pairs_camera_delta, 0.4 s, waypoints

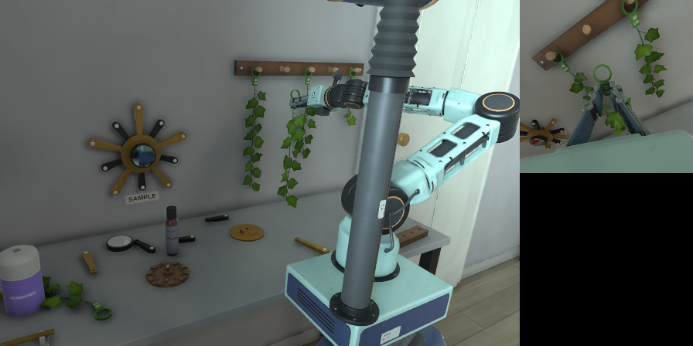R 128 -240 1337, -49 -7 87, 85 15 50, 16. Base. Camera 635, 5 -94 -32

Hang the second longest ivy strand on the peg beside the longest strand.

position x=+3 y=-84 z=+25 rotation rx=+19.3 ry=+1.1 rz=-6.4 grip=-4 | base forward=+0 left=+0 turn_left=+0.0
